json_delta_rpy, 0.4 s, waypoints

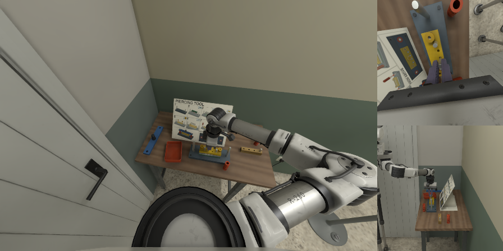R 619 -112 112, 0 0 -100, -98 19 0, 8. Base. Head 0 49. Camera 248 0 707, 66 0 -75, 0 -100 0

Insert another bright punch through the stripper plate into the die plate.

{"arm": {"position": {"x": 0.2, "y": 0.6, "z": -10.9}, "rotation": {"roll": 0.0, "pitch": 0.0, "yaw": -0.1}, "grip": 0.00}, "base": {"forward": -0.1, "left": 0.1, "turn_left": 0.0}}
